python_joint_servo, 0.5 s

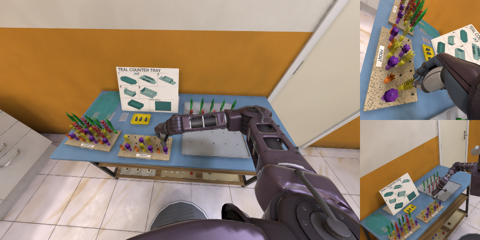R joints 69 33 -95 109 39 -54 51, 468 8 111, 2 0 -100, 77 64 1, 1, tips 12 32 104, 20 47 105, 5 45 103, -9 34 56, -18 33 50. Torso joints 730. Base. Head -12 50. Camera 123 -18 647, 63 -13 -76, -20 -98 0
arm.servo_j([1.206, 0.580, -1.664, 1.908, 0.673, -0.934, 0.888])
arm.gripper.move(0.001)
arm.move_thumb(0.012, 0.032, 0.104)
arm.move_index(0.020, 0.047, 0.105)
arm.move_middle(0.005, 0.045, 0.103)
arm.move_ring(-0.009, 0.034, 0.056)
arm.move_little(-0.018, 0.033, 0.050)
torso.move(0.730)
base.move(0.000, 0.000, 0.000)
head.move(-0.203, 0.872)

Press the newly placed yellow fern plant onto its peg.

arm.servo_j([1.305, 0.640, -1.663, 1.933, 0.814, -0.926, 0.824])
arm.gripper.move(0.032)
arm.move_thumb(0.013, 0.019, 0.104)
arm.move_index(0.020, 0.059, 0.105)
arm.move_middle(0.005, 0.065, 0.106)
